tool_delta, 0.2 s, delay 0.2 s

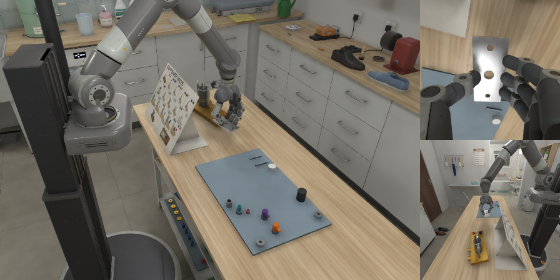R 72 796 1321, 0 100 0, 81 0 59, 32, tips 0 -27 174, 30 28 177, 0 28 177, -30 28 177. Base. Camera 936, 0 57 82, 100 0 0

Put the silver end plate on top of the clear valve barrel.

R608537468499500499485t500520492i500489497m500489497r500489497 B500500500
